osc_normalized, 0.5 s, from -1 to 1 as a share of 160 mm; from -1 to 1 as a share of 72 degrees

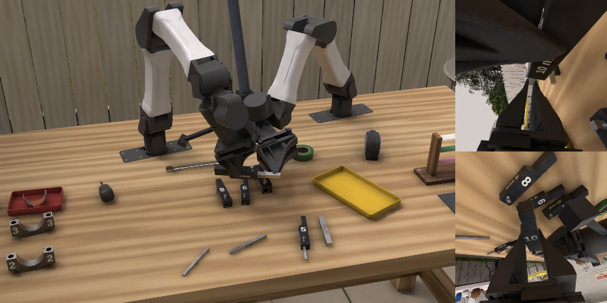R 387 -187 92, 12 48 -87, -82 54 18, 25. L 430 -109 92, 99 2 -11, -12 15 -98, 9. Camera 1518 -643 840, -81 31 -50, 37 93 -2

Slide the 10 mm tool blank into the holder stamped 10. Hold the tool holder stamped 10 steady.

[-0.004, -0.015, -0.003, -0.005, 0.000, 0.001, 0.62, -0.052, -0.079, -0.008, -0.001, -0.004, 0.009, 0.88]
